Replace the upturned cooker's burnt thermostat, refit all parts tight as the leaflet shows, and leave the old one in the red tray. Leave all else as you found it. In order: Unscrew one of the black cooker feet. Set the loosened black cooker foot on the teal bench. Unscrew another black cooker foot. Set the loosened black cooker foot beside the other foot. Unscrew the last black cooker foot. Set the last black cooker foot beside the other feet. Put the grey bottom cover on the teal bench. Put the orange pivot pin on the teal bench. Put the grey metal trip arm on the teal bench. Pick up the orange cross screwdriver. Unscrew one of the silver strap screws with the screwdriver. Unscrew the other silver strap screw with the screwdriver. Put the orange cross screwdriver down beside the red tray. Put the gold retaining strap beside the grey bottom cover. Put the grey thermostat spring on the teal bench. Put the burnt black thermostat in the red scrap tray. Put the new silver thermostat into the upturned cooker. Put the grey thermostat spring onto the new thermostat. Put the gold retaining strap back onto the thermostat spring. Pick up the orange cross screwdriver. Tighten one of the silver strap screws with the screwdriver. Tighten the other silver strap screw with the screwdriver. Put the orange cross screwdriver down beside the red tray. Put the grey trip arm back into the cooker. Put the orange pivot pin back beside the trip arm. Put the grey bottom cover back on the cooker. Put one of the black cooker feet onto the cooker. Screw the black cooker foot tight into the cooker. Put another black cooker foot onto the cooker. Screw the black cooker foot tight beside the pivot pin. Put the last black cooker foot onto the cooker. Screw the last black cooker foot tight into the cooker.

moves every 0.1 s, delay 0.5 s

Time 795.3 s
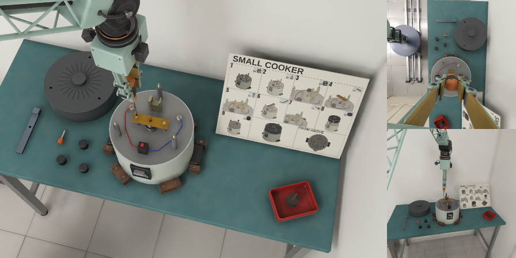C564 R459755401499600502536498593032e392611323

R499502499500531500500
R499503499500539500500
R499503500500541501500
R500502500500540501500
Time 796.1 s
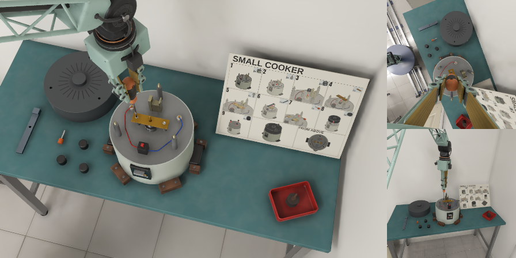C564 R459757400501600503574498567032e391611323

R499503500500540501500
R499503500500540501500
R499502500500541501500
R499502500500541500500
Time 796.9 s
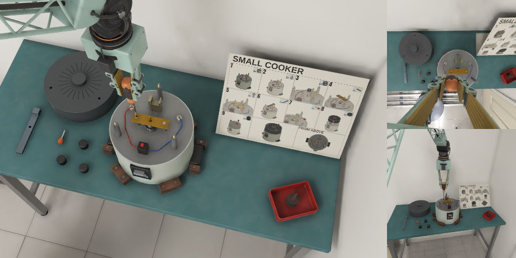C564 R458757400502600501590498455032e390610324

R500502501500541500500
R500502501500540500500
R500502501500540500500
R500502501500541500500
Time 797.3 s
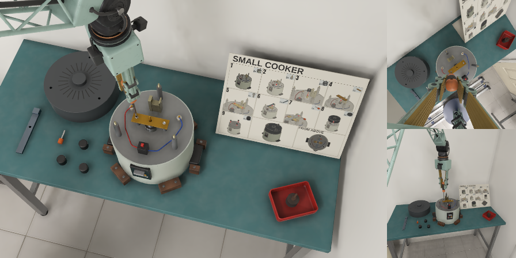C564 R457757401503600499549498413032e390611324

R500502501500541500500
R501502501500541500500
R501503500500540500500
R501503501500540500500
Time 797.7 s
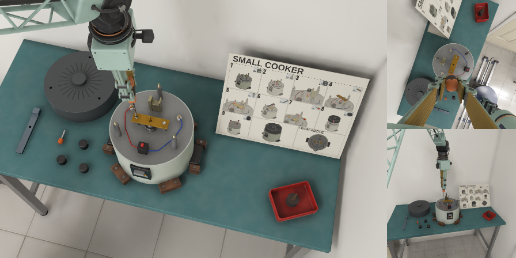C564 R457757401502600498491499400032e390611326

R501503501500540500500
R501503500500541500500
R501502500500541500500
R501502500500540500500
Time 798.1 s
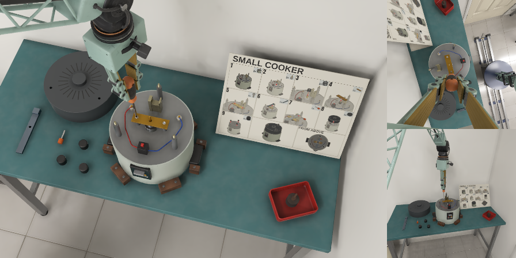C564 R458757402501600498436499423032e391612326

R501502500500540500500
R502503500500540501500
R502503499500538501500
R500503499500524500500
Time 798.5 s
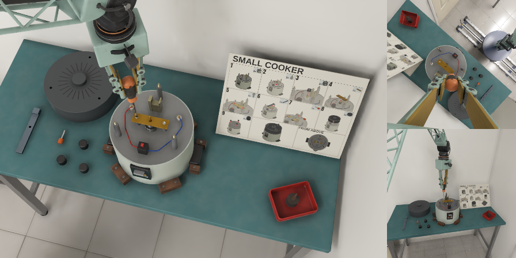C564 R458757402499600498404499473032e392613327

R499502499500509500500
hold
hold
R500498500
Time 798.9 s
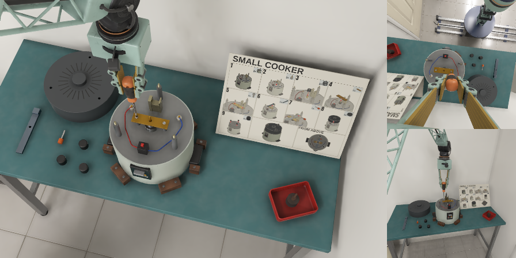C564 R459757402498600498405499531032e393613327

R500495500500497501500
R500495500500483500500
R500497500500468500500
R499500500500462500500
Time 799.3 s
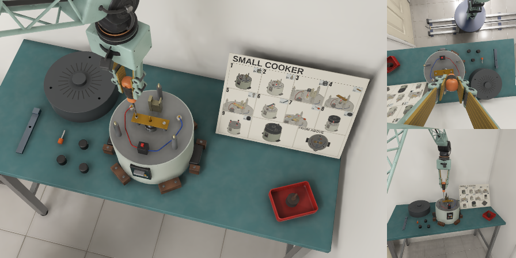C564 R459757402499600499411499545032e392613326

R498500500500461500500
R498500500500460500500
R499499500500460500500
R499499499500460500500
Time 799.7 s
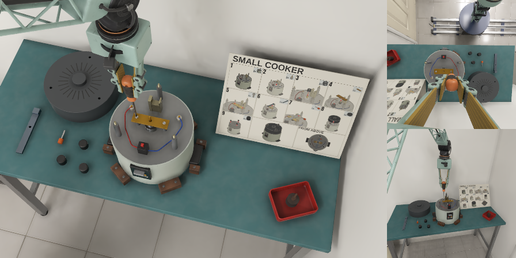C564 R459756402499600499404499529032e392613326

R499499499500460500500
R499500499500460500500
R499500499500461500500
R499500499500460500500
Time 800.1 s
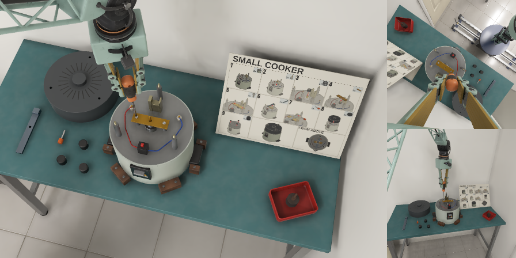C564 R458756402499600498404499470032e392612326

R499499499500460500500
R500500499500460500500
R500500498500460500500
R500500498500460500500
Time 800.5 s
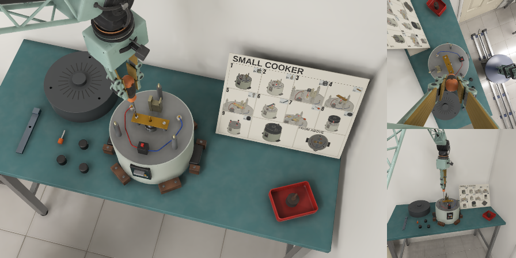C564 R458756402500600498438499422032e391612326

R500499498500460499500
R501500499500460499500
R501500499500460500500
R501500499499461500500
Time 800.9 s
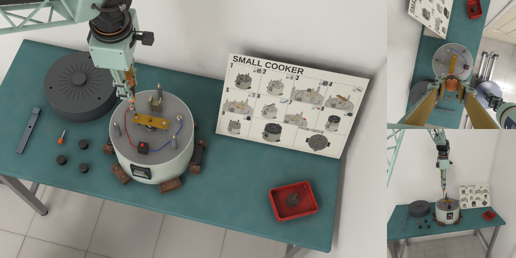C564 R457756401501600499493499400032e390611325

R501500499499460500500
R501500499500460500500
R501500499500460500500
R501499499500460500500
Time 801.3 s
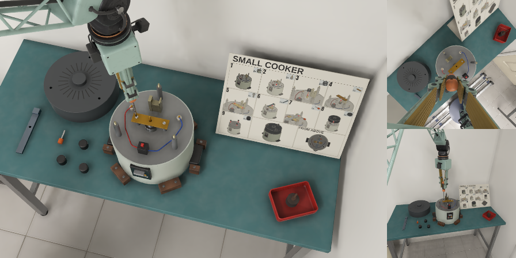C564 R457756400503600500551499414032e389610324

R501499500500460500500
R502500500500460500500
R502500500500460500500
R501500501500461500500
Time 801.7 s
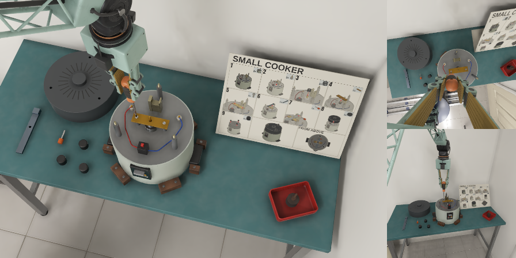C564 R458756400502600501591499458032e390610323

R501500501500460500500
R501500501500460500500
R501500501500460500500
R501499501500460500500
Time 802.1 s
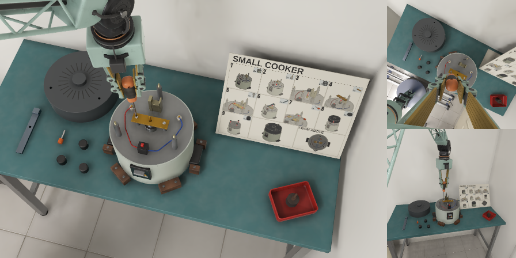C564 R458756400501600502599499516032e390610323

R501500501500463500500
R501500500500477500500
R500500500500491500500
hold
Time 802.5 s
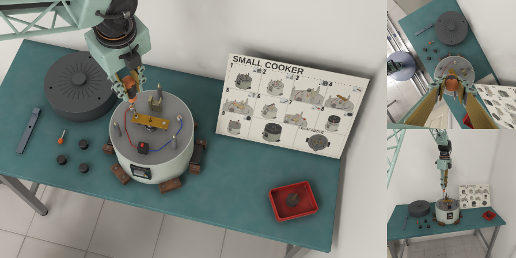C564 R459756400500600502572499569032e391611323

hold
hold
R500501500
R500504500
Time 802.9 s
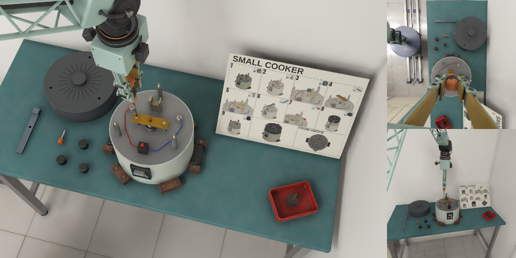C564 R459756401499600502537499593032e392611324

R500507500500503500500
R500505500500517500500
R499503499500531500500
R499503499500539500500
R499503499500540501500
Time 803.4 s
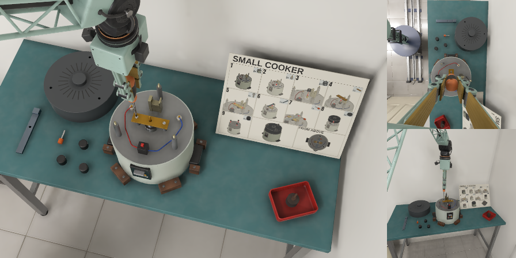C564 R459756401499600502536499593032e392611324

R500503499500540501500
R499503499500541501500
R499503499500541500500
R498503500500541500500
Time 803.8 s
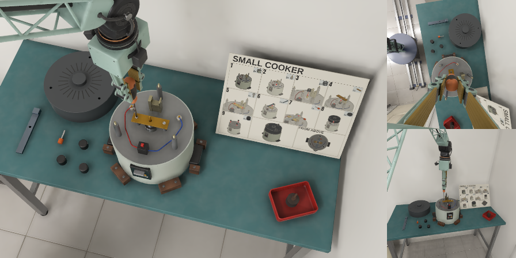C564 R459757400500600502557498582032e392611324

R499503500500541501500
R499503500500540501500
R499503500500540501500
R499503501500541501500
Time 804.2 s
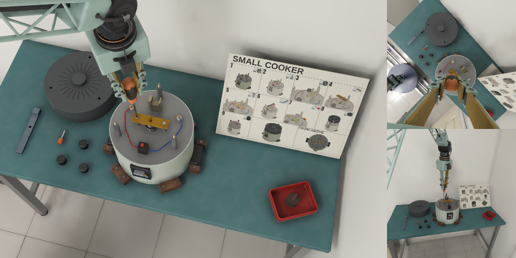C564 R459757400501600502593499536032e391611323

R499503501500541501500
R499503501500541501500
R499503500500541500500
R499503501500540500500
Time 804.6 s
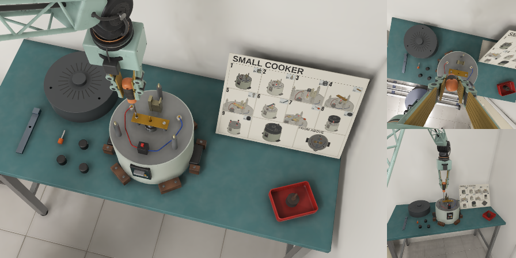C564 R458757400502600502597499477032e390610323

R499503501500540500500
R500503501500541501500
R500503501500541500500
R500503501500540500500
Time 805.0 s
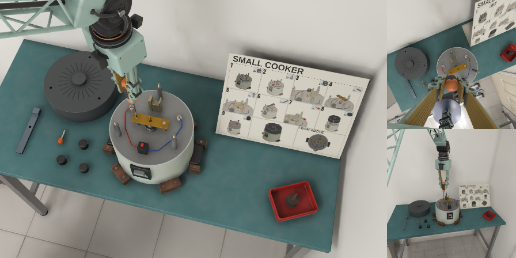C564 R458757400502600500567499425032e390611324

R500503502500540500500
R501503501500541501500
R501503501500541501500
R500503501500541500500
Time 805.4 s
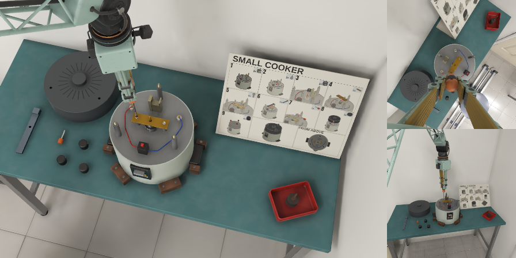C564 R457757401502600499513499401032e390611325

R500503501500541500500
R501503501500540500500
R501503501500540501500
R501503500500541500500
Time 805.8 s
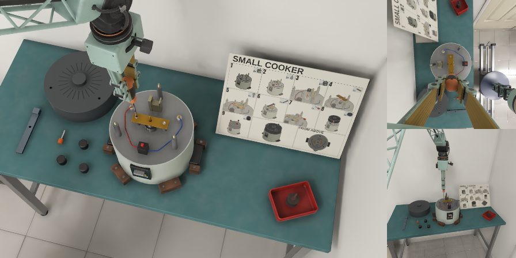C564 R458757401501600498455499411032e391612326

R501503500500541500500
R502503500500541500500
R502503500500541501500
R502503500500538501500
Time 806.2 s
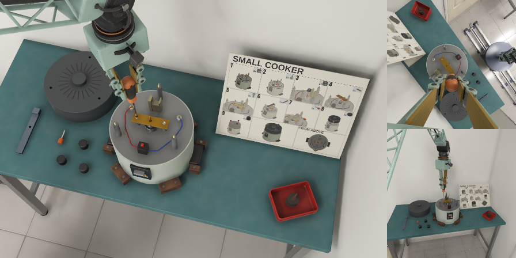C564 R458757402500600498412499452032e391613326

R500503499500524500500
hold
R500503500
hold
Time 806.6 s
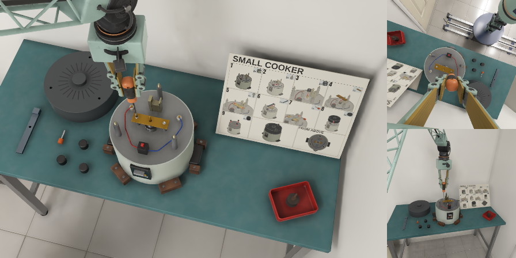C564 R458757402499600499401499510032e392613326

R501502500
R500498500
R500495500500498500500
R499495500500484500500
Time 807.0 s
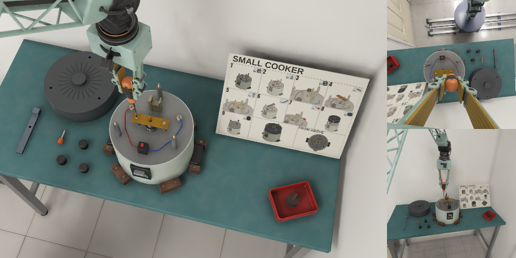C564 R459757402499600499411499545032e392613326

R499497500500468500500
R499500500500461500500
R499500500500460500500
R499500500500461500500
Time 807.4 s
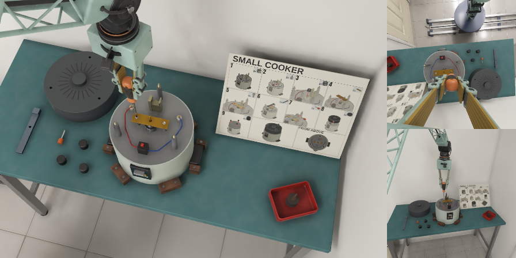C564 R459757402498600499411499545032e393613326

R498499500500461500500
R498499500499460500500
R499499499499460500500
R499500499500460500500
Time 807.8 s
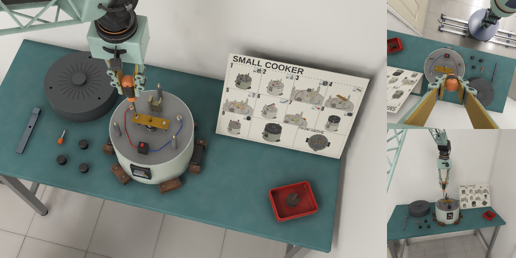C564 R458756402499600499400499507032e392612326

R499500499500460500500
R499500499500460500500
R500500499500460500500
R500500498500460500500
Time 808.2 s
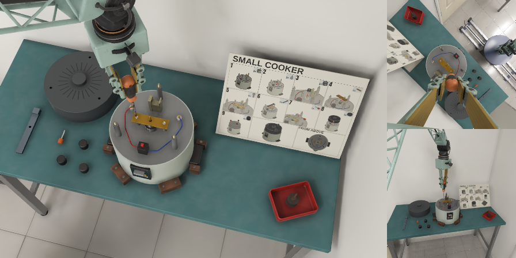C564 R458756402500600498413499450032e391612326

R500499499500460500500
R500500499500460500500
R500500499500460500500
R500500498500460500500
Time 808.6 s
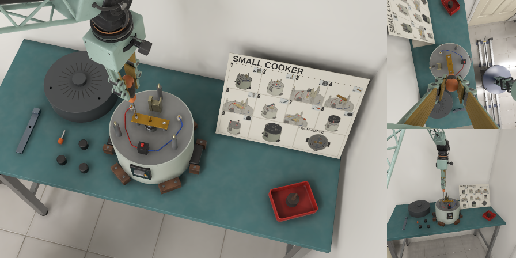C564 R457756401501600498457499410032e390611326

R501499498500460500500
R501500499500460500500
R501500499500460500500
R501500499500460500500
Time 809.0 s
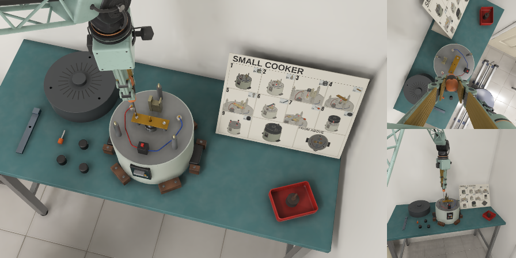C564 R457756401502600499515499401032e390611325

R501499499500460500500
R502500500500460500500
R502500500500460500500
R501500500500460500500
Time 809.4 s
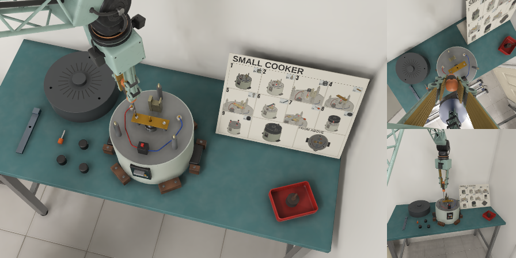C564 R458756400502600501569499427032e390610324

R501500500500460499500
R501500500500460499500
R501500500500460500500
R501500501500460500500
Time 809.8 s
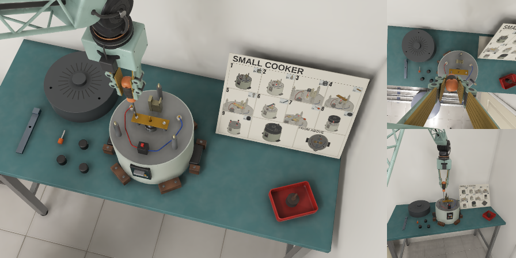C564 R458756400501600502598499479032e390610323

R502499501500460500500
R501499501500460500500
R501500501500463500500
R500500501500477500500
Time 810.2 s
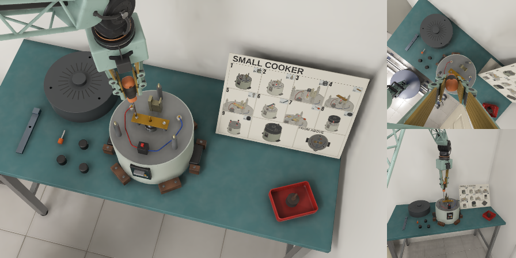C564 R459756400501600502593498538032e391610323

R500500501500492500500
hold
hold
hold
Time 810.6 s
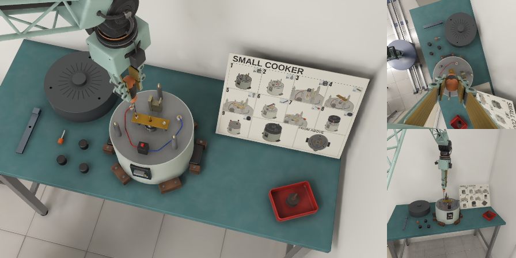C564 R459756400499600502555499584032e392611323

R500501500
R500504500
R500507500500503500500
R500505499500517500500
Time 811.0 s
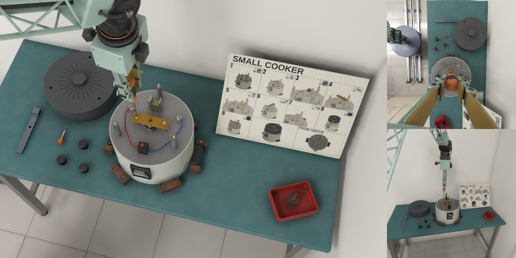C564 R459756401499600502537499593032e392611324

R499503499500531500500
R499503499500539500500
R499503499500541501500
R499503499500541501500
R499503499500540501500
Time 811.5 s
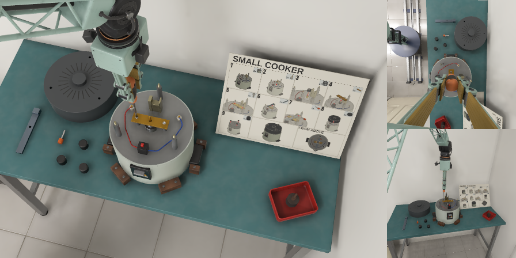C564 R459757401499600502538499592032e392612324

R499503500500540500500
R499503500500541500500
R499503500500541501500
R499503500500541501500
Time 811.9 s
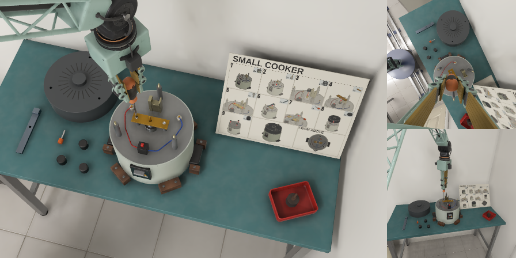C564 R459757400500600502579498561032e391611324

R499503500500540501500
R498503500500540500500
R499503500500541500500
R499503500500541501500
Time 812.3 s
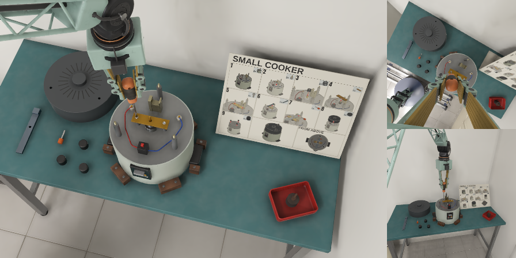C564 R458757400502600502600498506032e390610323

R499503501500541501500
R499503501500541501500
R499503501500540500500
R499503501500540500500
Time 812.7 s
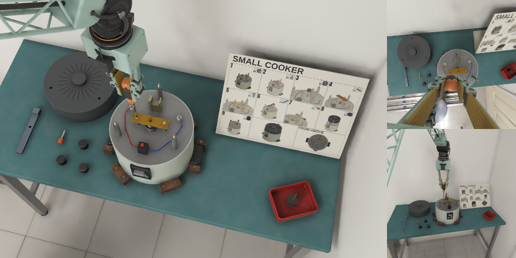C564 R458757400503600501586498448032e390610324

R500503501500541501500
R500503501500541501500
R500503501500541501500
R500503501500541500500
